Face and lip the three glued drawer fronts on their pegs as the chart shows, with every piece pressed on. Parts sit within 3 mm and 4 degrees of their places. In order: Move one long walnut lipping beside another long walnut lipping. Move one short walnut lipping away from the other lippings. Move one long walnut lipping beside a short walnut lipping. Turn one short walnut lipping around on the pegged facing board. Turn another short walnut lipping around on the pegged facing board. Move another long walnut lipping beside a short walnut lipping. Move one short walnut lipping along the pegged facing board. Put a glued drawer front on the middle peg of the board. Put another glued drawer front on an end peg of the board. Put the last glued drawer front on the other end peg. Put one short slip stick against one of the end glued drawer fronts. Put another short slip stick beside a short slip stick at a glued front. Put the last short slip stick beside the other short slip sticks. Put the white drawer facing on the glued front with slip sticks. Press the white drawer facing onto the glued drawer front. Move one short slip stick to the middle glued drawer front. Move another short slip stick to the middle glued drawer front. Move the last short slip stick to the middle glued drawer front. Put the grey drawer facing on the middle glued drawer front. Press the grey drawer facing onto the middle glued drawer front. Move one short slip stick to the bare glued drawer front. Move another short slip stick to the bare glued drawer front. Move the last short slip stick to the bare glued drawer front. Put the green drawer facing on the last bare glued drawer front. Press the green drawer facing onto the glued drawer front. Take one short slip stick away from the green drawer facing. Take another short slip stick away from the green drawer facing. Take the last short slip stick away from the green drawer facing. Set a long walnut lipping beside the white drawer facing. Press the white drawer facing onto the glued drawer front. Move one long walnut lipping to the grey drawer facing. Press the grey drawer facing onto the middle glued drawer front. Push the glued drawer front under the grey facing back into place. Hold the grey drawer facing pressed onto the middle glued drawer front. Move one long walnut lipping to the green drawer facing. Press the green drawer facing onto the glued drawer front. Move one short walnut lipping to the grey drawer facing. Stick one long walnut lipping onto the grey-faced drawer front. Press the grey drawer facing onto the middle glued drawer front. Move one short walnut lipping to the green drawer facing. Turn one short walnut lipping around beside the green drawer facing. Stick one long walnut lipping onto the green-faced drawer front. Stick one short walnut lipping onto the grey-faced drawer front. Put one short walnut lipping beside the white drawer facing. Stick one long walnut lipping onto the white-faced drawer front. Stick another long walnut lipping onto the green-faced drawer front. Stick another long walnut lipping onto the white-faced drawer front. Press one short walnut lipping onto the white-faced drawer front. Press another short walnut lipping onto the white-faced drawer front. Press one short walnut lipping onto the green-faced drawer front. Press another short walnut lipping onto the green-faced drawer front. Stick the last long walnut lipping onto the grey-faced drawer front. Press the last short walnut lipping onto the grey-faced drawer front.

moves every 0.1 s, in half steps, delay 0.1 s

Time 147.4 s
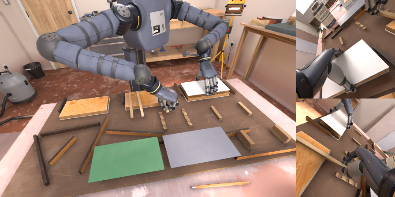C539 R515607362500600499599500514007t515535624i523557625m506557625r490543556l478542551e417533364 L569608402501600500485500599096t516519619i521385619m504387621r487386617l472394601e615554491

R500504500t501522491i498490496m499488494
hold
Rt501521492
hold
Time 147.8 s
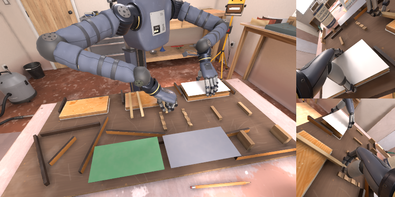C539 R515608363500600500599500514007t514536624i523557625m506557626r490543556l478542551e417533364 L569609402501600500485500599096t516519619i521385619m504387621r487386617l472394601e615554491

hold
L497504499497500499500
Rt502520492i499491497 L496506497495500498500
L496512497495500498500
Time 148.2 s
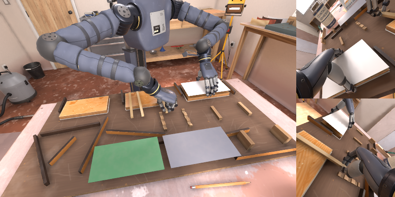C539 R515608363500600500599500514007t514535624i523557625m506557625r490543556l478542551e417533364 L569609402501600499485501599096t516519619i521385619m504387621r487386617l472394601e615554491

L497516499
L500516500
L500512500
L501508497
